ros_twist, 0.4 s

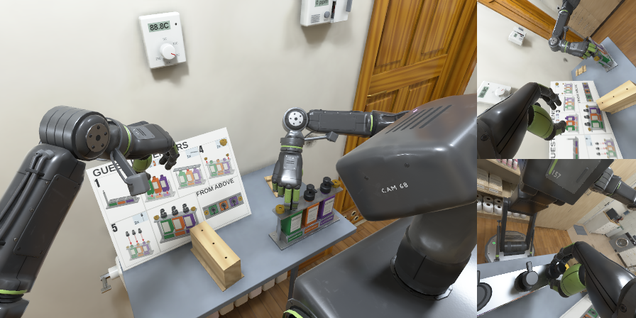R 406 -108 1047, 0 2 -100, -74 67 1, 22, tips 13 29 124, 24 68 125, 6 64 125, -10 43 56, -22 42 51. L 442 223 1269, 43 1 -90, -30 94 -14, 31, tips 15 -24 124, 24 -70 125, 6 -70 125, -10 -40 66, -21 -39 60. Base. Camera -63 295 1625, 73 -37 -58, -48 -87 -4

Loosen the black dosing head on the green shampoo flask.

right_twist: {linear: {x: 0.000, y: -0.005, z: 0.010}, angular: {x: -0.02, y: 0.01, z: -0.26}}
right_gripper: {position: 0.029}
right_thumb: {thumb_x: -0.005, thumb_y: -0.067, thumb_z: 0.020}
right_index: {index_x: 0.001, index_y: 0.043, index_z: 0.011}
right_middle: {middle_x: -0.002, middle_y: 0.026, middle_z: 0.008}
right_ring: {ring_x: 0.000, ring_y: 0.000, ring_z: 0.000}
right_little: {little_x: 0.000, little_y: 0.000, little_z: 0.000}
left_twist: {linear: {x: 0.001, y: 0.001, z: -0.001}, angular: {x: 0.00, y: 0.00, z: 0.00}}
left_gripper: {position: 0.032}
left_thumb: {thumb_x: 0.000, thumb_y: 0.000, thumb_z: 0.000}
left_index: {index_x: 0.000, index_y: 0.000, index_z: 0.000}
left_middle: {middle_x: 0.000, middle_y: 0.000, middle_z: 0.000}
left_ring: {ring_x: 0.000, ring_y: 0.000, ring_z: 0.000}
left_little: {little_x: 0.000, little_y: 0.000, little_z: 0.000}
cmd_vel: {linear: {x: 0.000, y: 0.000}, angular: {z: 0.000}}
